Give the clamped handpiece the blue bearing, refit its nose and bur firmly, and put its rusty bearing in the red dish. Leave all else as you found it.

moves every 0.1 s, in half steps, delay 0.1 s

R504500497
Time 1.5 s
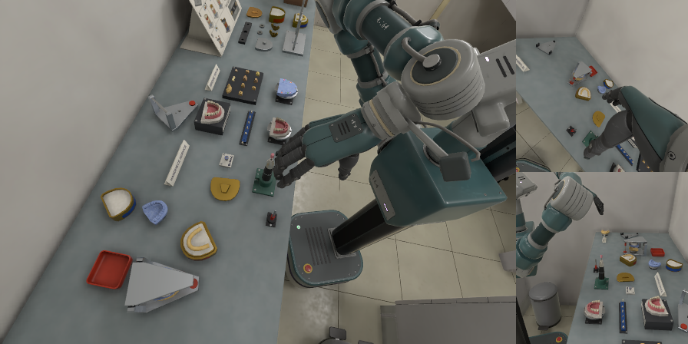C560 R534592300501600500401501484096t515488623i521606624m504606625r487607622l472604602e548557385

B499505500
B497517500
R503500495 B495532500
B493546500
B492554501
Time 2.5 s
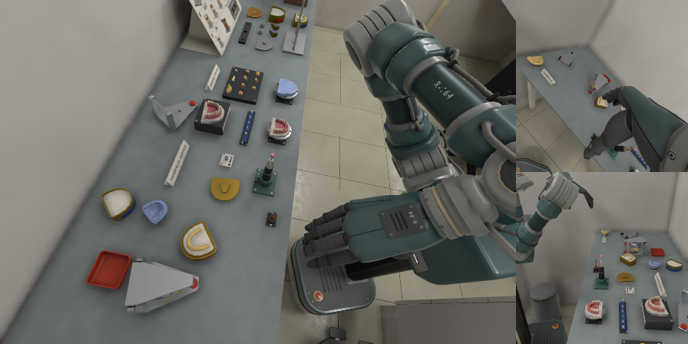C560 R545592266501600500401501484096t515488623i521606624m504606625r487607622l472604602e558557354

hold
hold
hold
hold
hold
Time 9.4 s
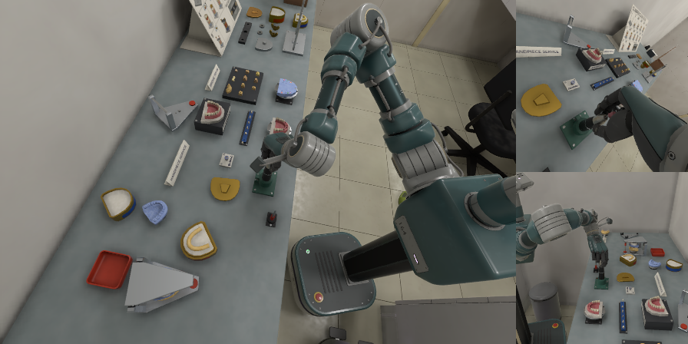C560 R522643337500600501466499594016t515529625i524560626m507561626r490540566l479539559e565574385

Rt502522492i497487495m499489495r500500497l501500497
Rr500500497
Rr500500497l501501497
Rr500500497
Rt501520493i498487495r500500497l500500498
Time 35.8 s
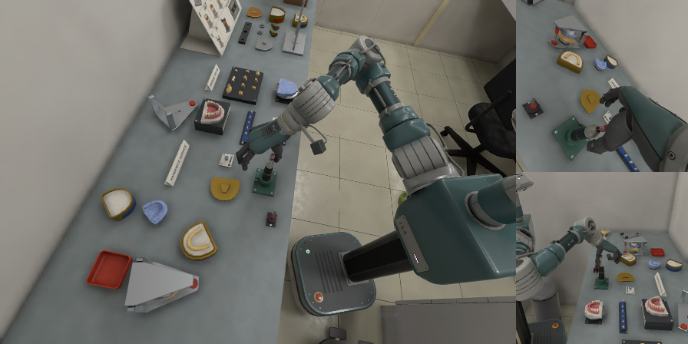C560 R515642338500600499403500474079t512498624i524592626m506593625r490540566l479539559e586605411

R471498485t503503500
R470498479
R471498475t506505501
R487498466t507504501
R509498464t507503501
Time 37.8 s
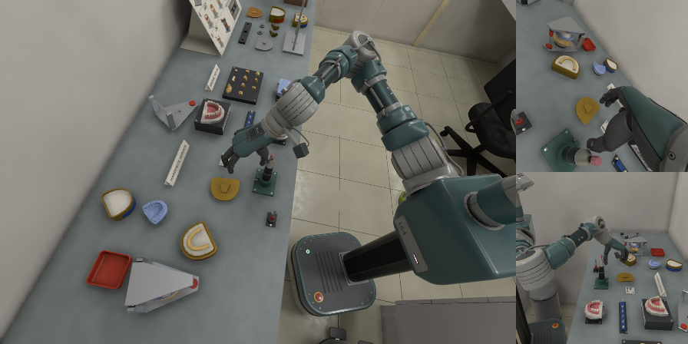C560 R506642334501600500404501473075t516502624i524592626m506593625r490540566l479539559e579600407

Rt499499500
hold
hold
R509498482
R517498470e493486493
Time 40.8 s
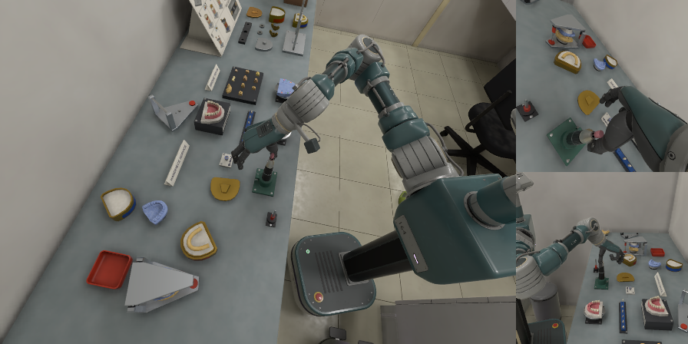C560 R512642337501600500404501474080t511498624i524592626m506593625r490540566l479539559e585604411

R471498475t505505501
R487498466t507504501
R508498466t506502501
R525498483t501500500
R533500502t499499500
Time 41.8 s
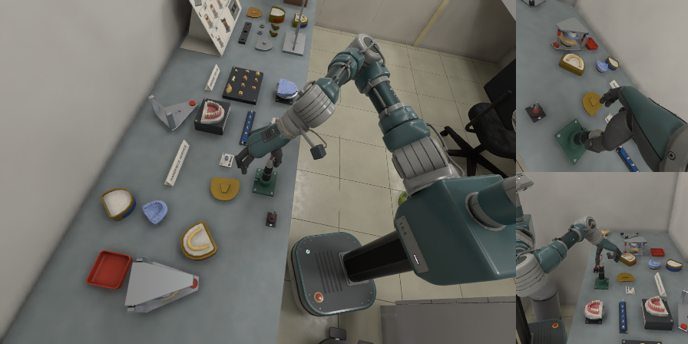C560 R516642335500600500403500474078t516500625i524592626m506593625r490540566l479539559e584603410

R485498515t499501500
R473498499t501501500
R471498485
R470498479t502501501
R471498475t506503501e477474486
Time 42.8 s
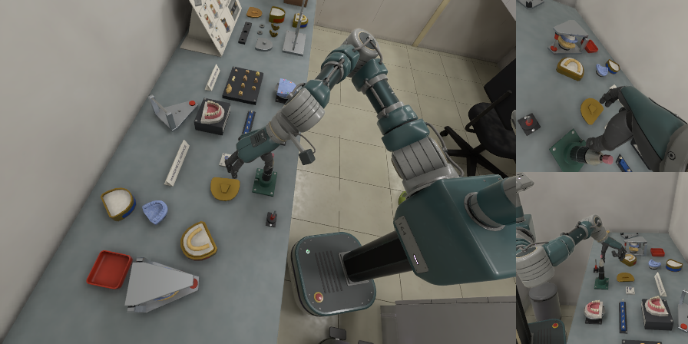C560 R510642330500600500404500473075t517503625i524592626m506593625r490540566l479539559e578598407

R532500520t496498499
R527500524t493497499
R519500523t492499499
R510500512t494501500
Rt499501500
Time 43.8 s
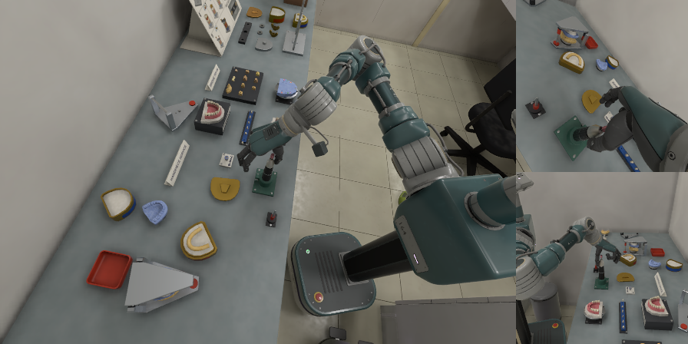C560 R516642336500600500404500474073t515503625i523591626m506591625r490540566l479539559e586605411

R525498501t500505500i500496500m500495500
R523498502t500505500i500496500m500495500
R518498501i500496500m500495500
R514498501t500504500i500496500m500495500
R510498500t500504500i500495500m500495500
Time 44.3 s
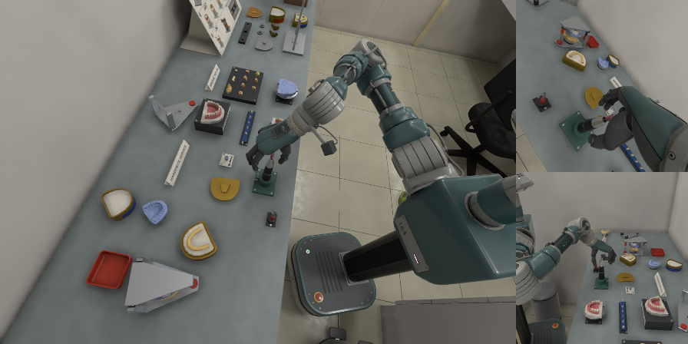C560 R521642337500600500404500474059t515509624i523584626m506583625r490540566l479539559e589607413

R508498499t500504500i500495500m500495500
Rt500504500i500495500m500495500
Rt500504500i500495500m500495500
Rt500504500i500495500m500495500
Rt500504500i500495500m500495500
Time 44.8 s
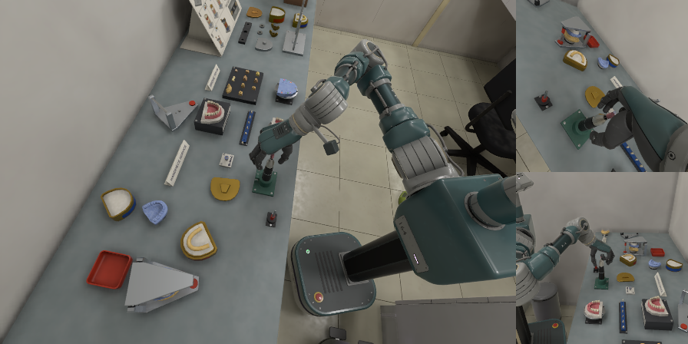C560 R522642337500600500404500474045t515515624i523577626m506575625r490540566l479539559e590608413

Rt500504500i500495500m500495500
Rt500504500i500495500m500495500
Rt500504500i500494500m500495500
Rt500504500i500494500m500495500
Rt500505500i500494500m500495500
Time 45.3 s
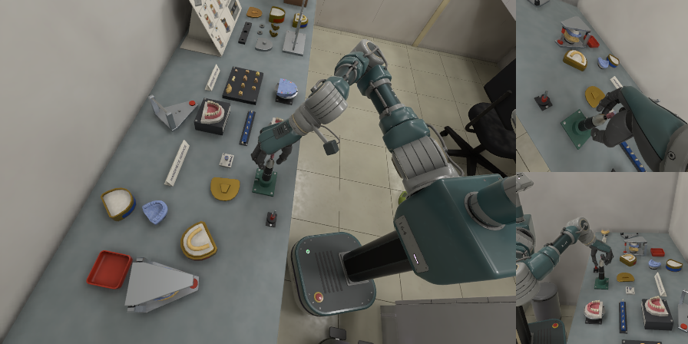C560 R522642337500600500404500474030t515522624i523567626m506566625r490540566l479539559e590608413

Rt500505500i500494500m500495500
Rt500505500i500494500m500495500
Rt500505500i500494500m500495500
Rt500505500i500494500m500495500
Rt500501499i500498499m500499499
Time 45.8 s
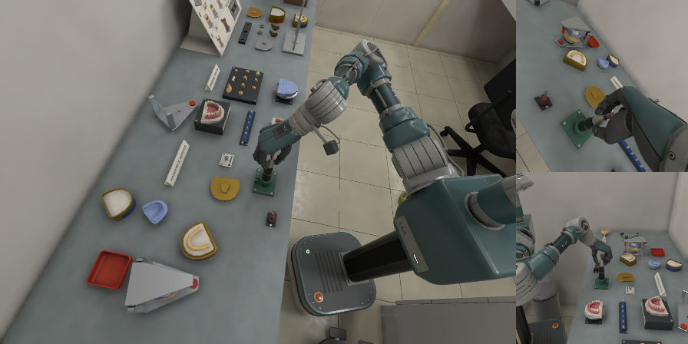C560 R522642337500600500404500474017t515528625i524560626m506560626r490540566l479539559e590608413

Rt501511497i499494497m500495497r500500499l500500499
R504500499t502522493i498490496m499490495r500500497l500500497
Rt503528490i497486495m499487494
Rr500500497l501500497
Rt502526490i497484494m500487494r500500497l501501498
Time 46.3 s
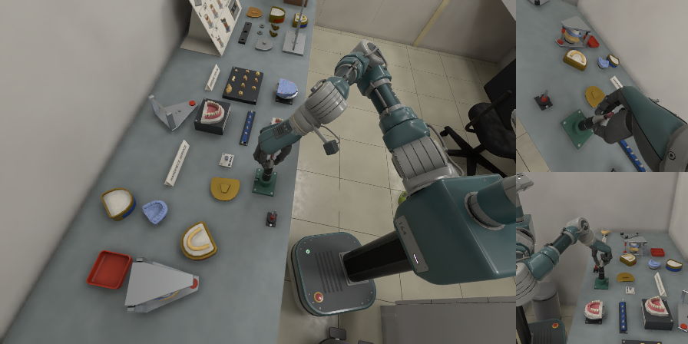C560 R523642337500600500404500474013t516531624i524559626m506559625r490540563l479540557e590608413

Rr500500497l501501498
Rr500500497l500500498
hold
Rr500501497l500500498
R504496497
R504492497
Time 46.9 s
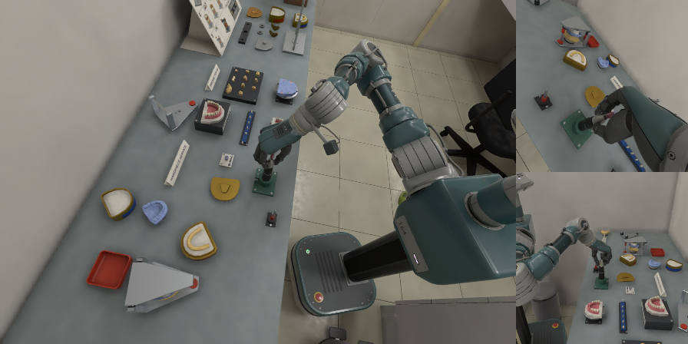C560 R522642337500600500404500474013t516531624i524559626m507559625r490540559l479540553e590608413

R502490498r500501498l500501499
R502490498
R502490498
R502492500i497485494r499501499l500501499
R504494499
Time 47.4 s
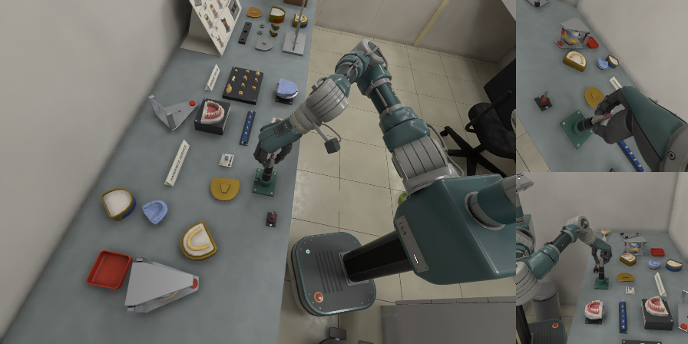C560 R522640337500600500404500474013t516530624i524559626m507559625r490542556l478541552e589608413

R504494497
hold
R502494498
hold
R502492498
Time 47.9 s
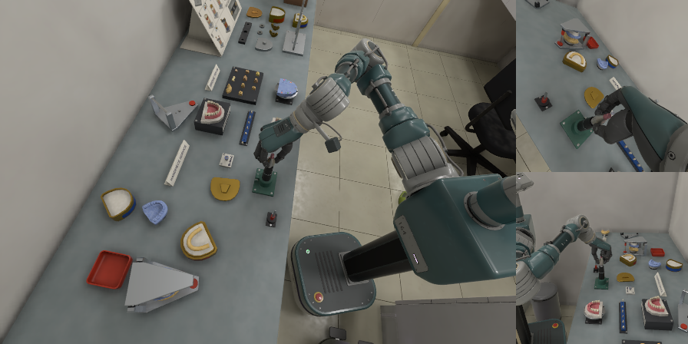C560 R523639337501600500404500474013t515530624i523559626m507559625r490542556l478542551e589607413

hold
hold
R504498499
R502498500
hold
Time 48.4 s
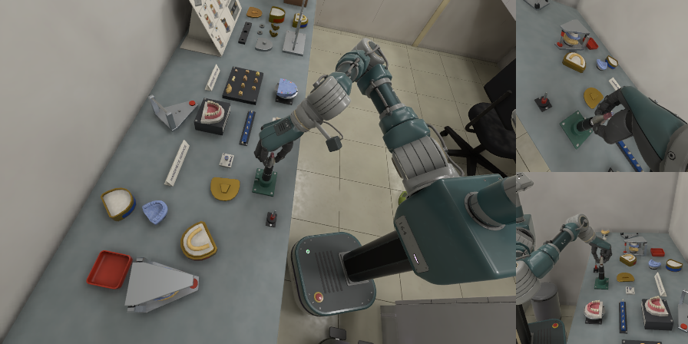C560 R523638337500600500404500474013t515530624i523559626m507559625r490542556l478542551e589607413

R502496498
hold
R504496497
hold
R502496500
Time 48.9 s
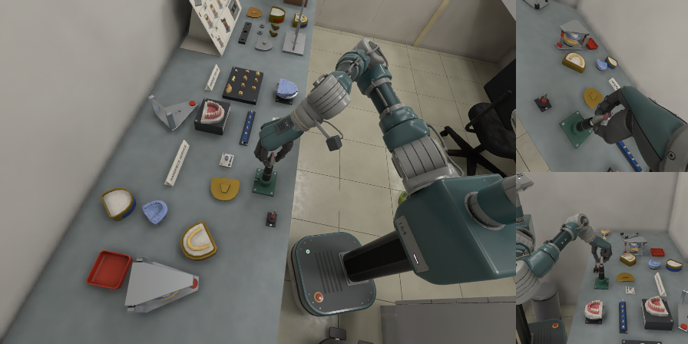C560 R523638337500600500404500474013t515530624i523559626m507559625r490542556l478542551e589607413

R502496500
R502496498
R504496497
R504496497
hold
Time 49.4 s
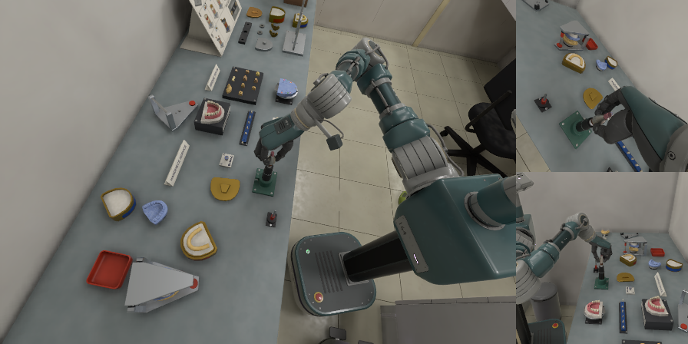C560 R522637337500600500404500474013t515530624i523559626m507559625r490542556l478542551e589607413

hold
R502488498t502525491i498486495m498487494r500501500
R502478500t502522492i498487495m498488494
R503468506t502521493i498488496m499489495
R503462514t502519494i498489496m500491496
R498474531i498490496
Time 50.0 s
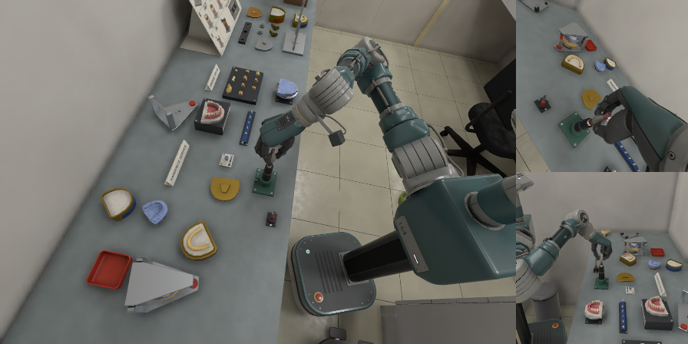C560 R522633338500600500404500474013t515530624i524558626m506558625r490543556l478542551e589606412

R495492550t502518494
R494516568m500492496
R494534576t502517495
R494562566
R496584545i498491497e548562507
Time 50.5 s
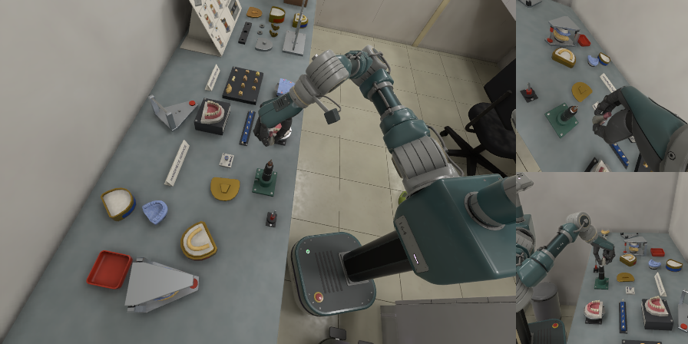C560 R521633352500600500404500474013t515530624i525558625m507558625r490543556l478542551e597615415

R498596521m499492497e544554506
R499596506e533542502
R502586500
R504572497
R502548498
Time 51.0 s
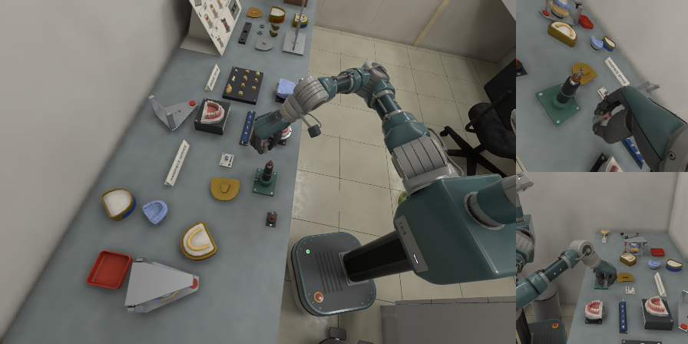C560 R520657359501600500404501474013t515530624i525558626m506558625r490543556l478542551e606626416

R502532498
R502520498e511498502
R502512500
R502506498
hold
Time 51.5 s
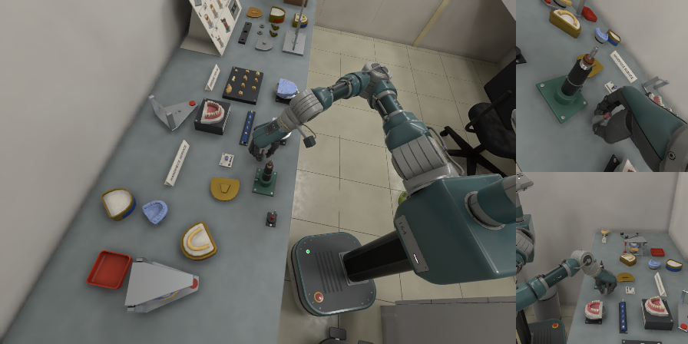C560 R520666359500600500404500473013t515530624i525558626m506558625r490543556l478542551e608626417

R502500498
hold
R502500500
hold
hold
R502498498
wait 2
R502500498
R502506498
R502510498
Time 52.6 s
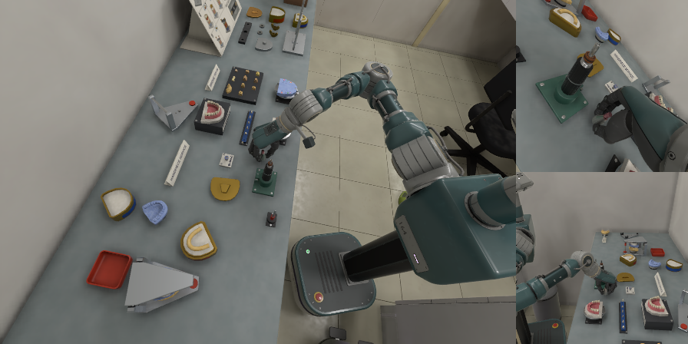C560 R520667359500600500404500474013t515530624i525558626m506558625r490543556l478542551e608626417

R502510498
R502510500
R502510500
R502498498
hold
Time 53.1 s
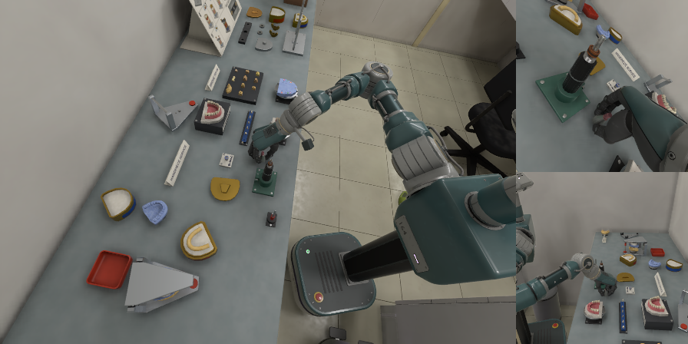C560 R520669359500600500404500473013t515530624i525558625m506558625r490543556l478542551e608626417

hold
hold
hold
Rm500493497
Rt502516495i497491497
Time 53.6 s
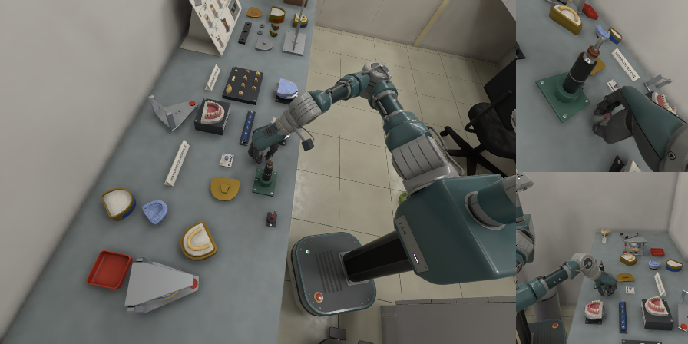C560 R520669359500600500404500474013t515530624i525558626m506558625r490543556l478542551e608626417

Rt501508498i499496498m500497498
Rt500499500i501500500m499500500
Ri501501500m500501500
Rt500499500i500502500m500502500
Rt500499500i500502500m500502500
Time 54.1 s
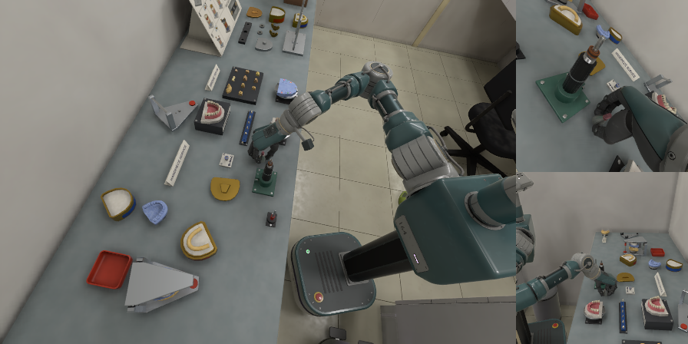C560 R520669359500600500404500473017t515527625i525559626m506559625r490543556l478542551e608626417

Rt500497500i500503500m500503500
Rt500492500i499511500m500510500r500499502l500499501
Rt500490500i499513500m500513500r500498506l501498505
Rt500494500r500499504l500498503
Rt500499500r500497504l501498505
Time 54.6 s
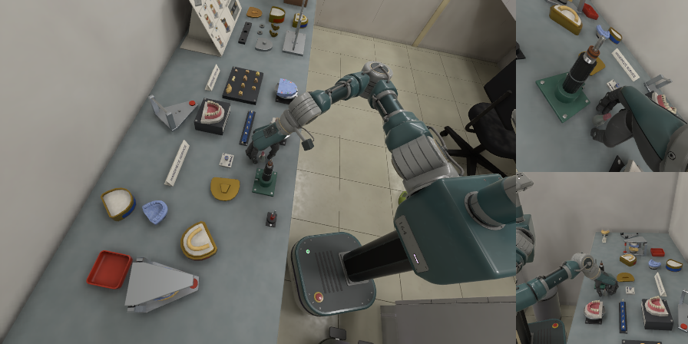C560 R520669359500600500404500473038t515519625i524572626m506571625r490541560l478540554e608626417

Rr500498504l501499504
hold
hold
Rr500500502l500500502
R502494500r500501502
R502480500l500500501e506486499
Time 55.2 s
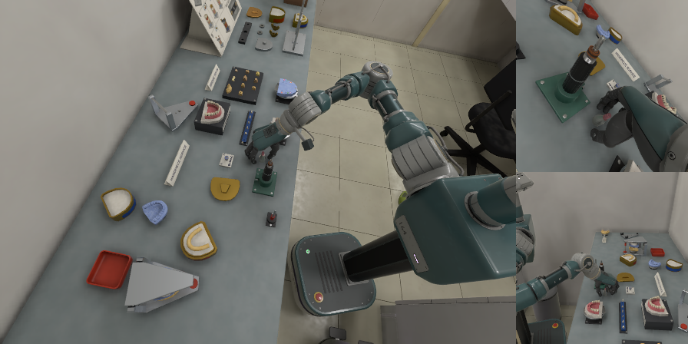C560 R520669359500600500404500473040t515519625i524574626m506574625r490539565l479539559e608626417

R504462497e506466499
R504452497e504454499
R502454498e504454501
R502460498e504458501
R502474498e504474501
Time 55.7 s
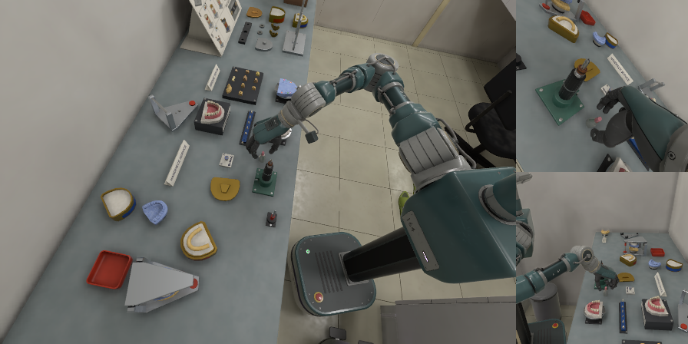C560 R520660359500600500404500473040t515519625i524574626m506574625r490540566l479539560e608618417

hold
hold
hold
hold
R502488498t500498500i499502500m500502500
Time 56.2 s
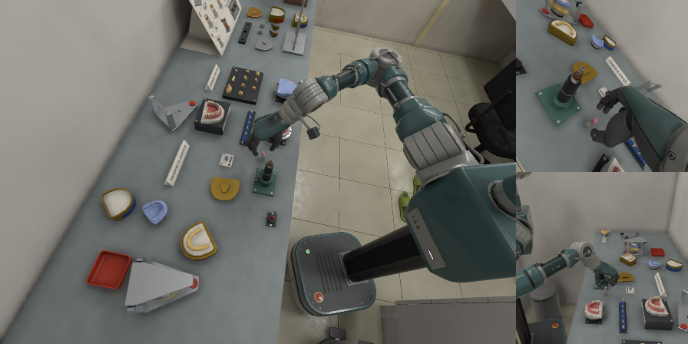C560 R520657359500600500404500473040t515519625i524574626m506574625r490540566l479539560e608614417

R504474497t500493500i499507500m500507500
R504452497500502500500t500491500i500509500m500509500
R503432495500504500500
R505412483500508500500
R506404466500510500500
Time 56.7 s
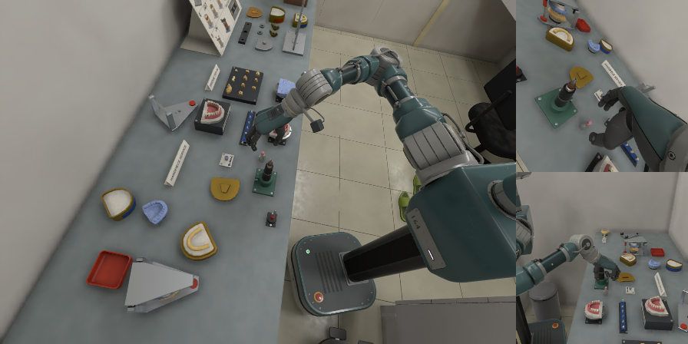C560 R520648359500600500403500475056t515511625i524583626m506583625r490540566l479539560e607613417

R509416441500510500500
R514436420500508500500
R513464418500508500500
R511486431500506500500
R507504452500504500500
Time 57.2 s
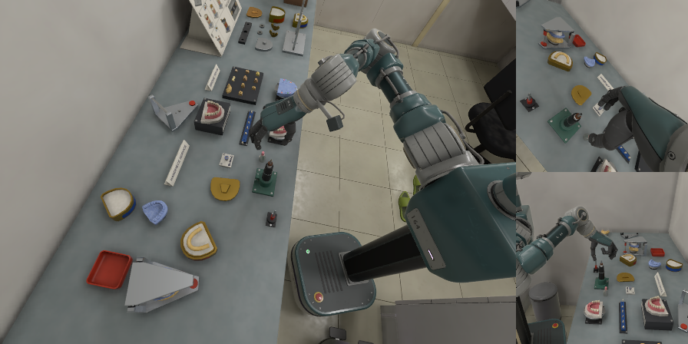C560 R522629343500600500401500483058t515510625i524583626m506583625r490540566l479539560e593599414

R505512473
R504512487500502500500
R503510493e505496503
hold
R502500498
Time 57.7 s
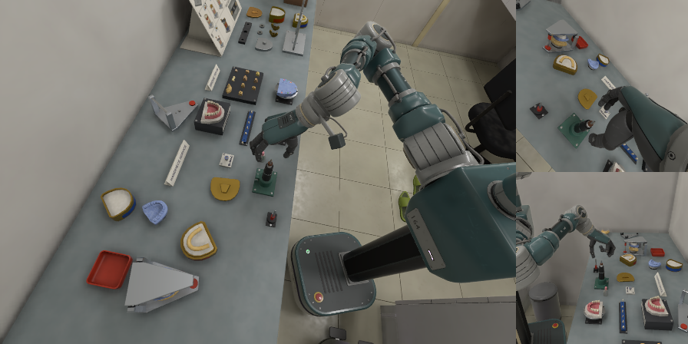C560 R523631337500600500401500486058t515510625i524583626m506583625r490540566l479539560e587595412

hold
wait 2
Rt500499500i500501500m500499500
Rt500495501i498507501m500488496
Rt500487500i495515500m499470480
Rt500482499i494518499m500465462
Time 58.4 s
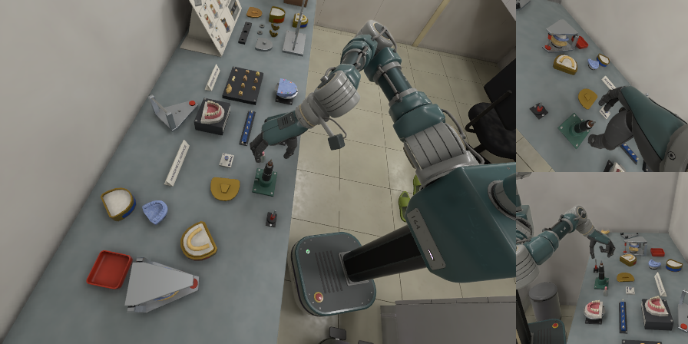C560 R523632336500600500401500486060t515507625i523589626m506575623r490540566l479539560e588594412

Rt500483498i494514497m501475460
Ri496507498
hold
Rm500500494
hold
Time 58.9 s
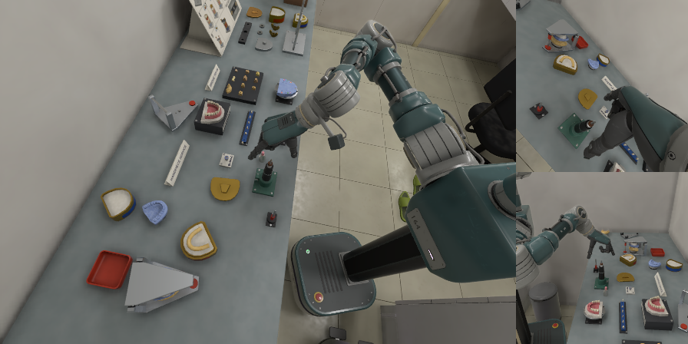C560 R523632337500600500401500486072t515488623i516606624m506543579r490540566l479539560e588594412

R504502497t500510501i500495501
R504508497t500516502i500490502m500500499
R502512500t500515499i500488501
R502516500t500511493i500487495
R502516498t500511486i499489491
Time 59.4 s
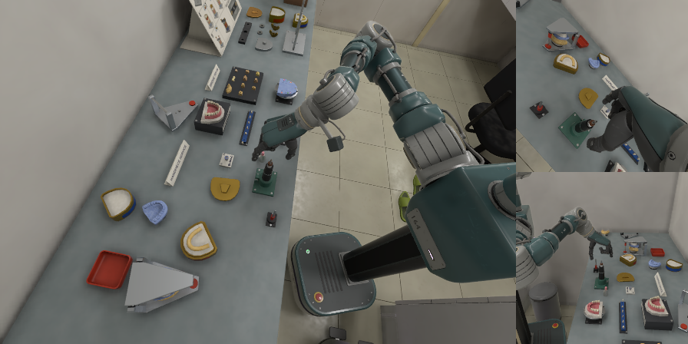C560 R523634337500600500401500486049t515504624i516593625m506543575r490540566l479539560e588595412

R502516498t501510485i500489484
R504516497t501509489i501489487
R504516497t501512494i501490492
R502516498i502490498
R502516498t501511500i501490500
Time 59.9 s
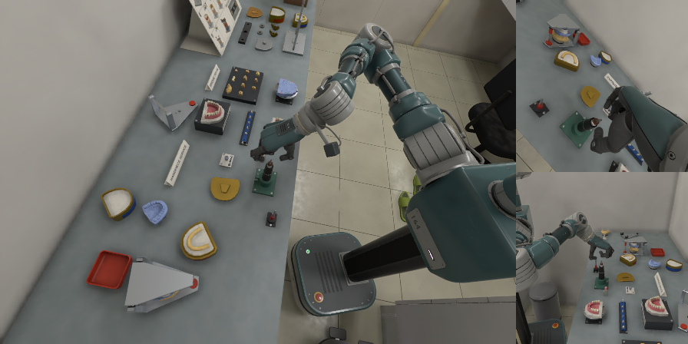C560 R523638336500600500401500486022t517521607i516574608m506543575r490540566l479539560e588596413

R502514498t501507500i501495500
R502514500i501495500
R502514500t500503500i500496500
R502514498t499497499i500495498m500500499r500500499l500500499
R502512498t500497500i500498500r500500501l501500500
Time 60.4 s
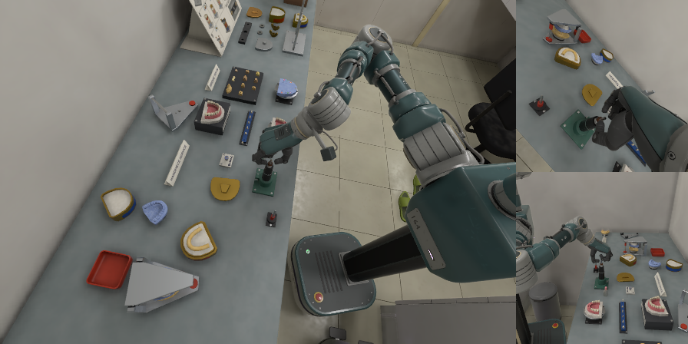C560 R523642337500600500401500486008t517531607i518564608m506543575r490540566l479539560e588598413

R502510498t500499500i500499500r500500501
R502510498t501506498i501495498m500500499r500500499l500500499
R504508497t500501500i500501500m500500501r500500499l499500500
R504506499t500502499i500498499m500500501l500500499
R504506497t500500501i499502501m500500502r500500501l500500501
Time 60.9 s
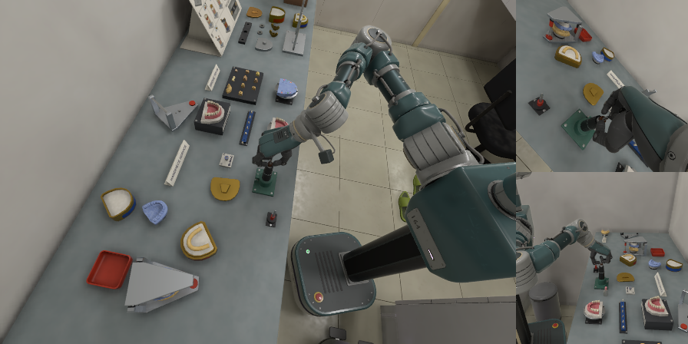C560 R523645337500600499401500486006t517531606i518561607m506544573r490540565l478539559e588598413

hold
hold
Rm500500501
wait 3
R506500497
R507500495
hold
hold
R505500495m499499500
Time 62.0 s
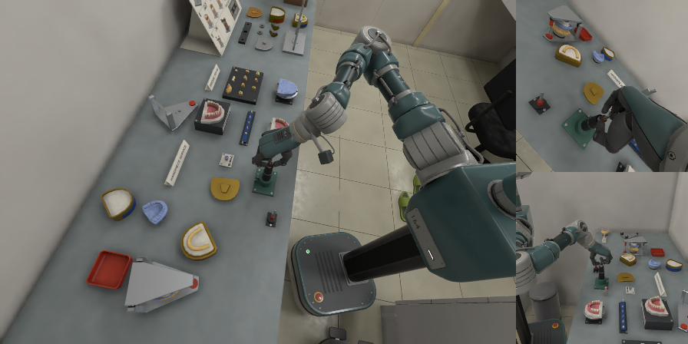C560 R523646337500600499401500486007t517532606i518562608m506544575r490540566l478539560e588598413

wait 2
Rt500505500i501495500m500499500
hold
Ri500495500
Rt500500499i500500499m501500499r500500499l501500499
Rt500502498i500499498m501499497r500500498l501500498
Rt501505497i501496497m500500497r500500497l501500497
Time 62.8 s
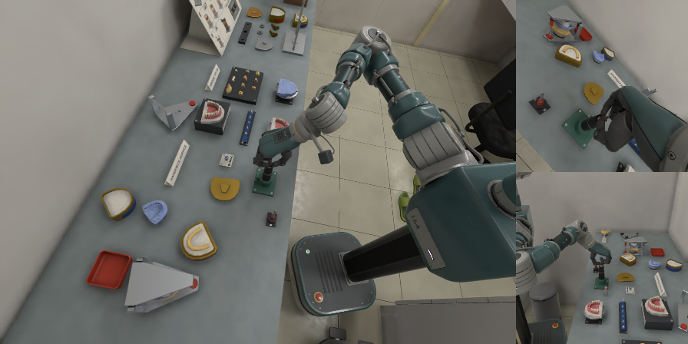C560 R523646337500600499401500486002t518534606i518559607m506544574r490540566l479539559e588598413

Rm500500497r500500497
Rt500505498i501495499m500500497r500500497l501500497
Rt500505498m500500497r500500497
Rm500500497r500500497l500500498
Rt499506498i500496498m500500497r500500497l500500498
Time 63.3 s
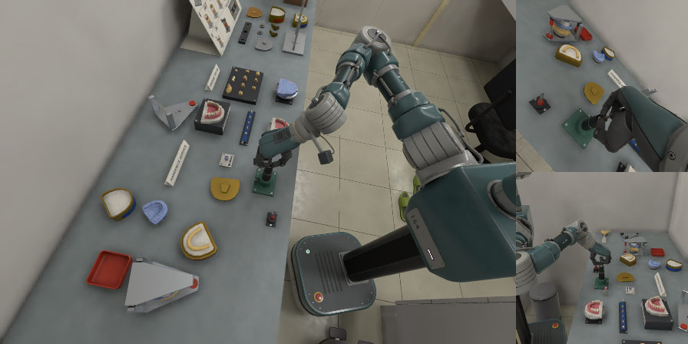C560 R523646337500600499401500486000t519536606i519556607m506546572r490540561l479539555e588599413

R505494495m500500497l500500498
R506492497i500495498m500500497r500501497l500501498
R504488497
R504484497t499505498i501494497m500500498l500501499
R502482500m500500498r499501499l500501499
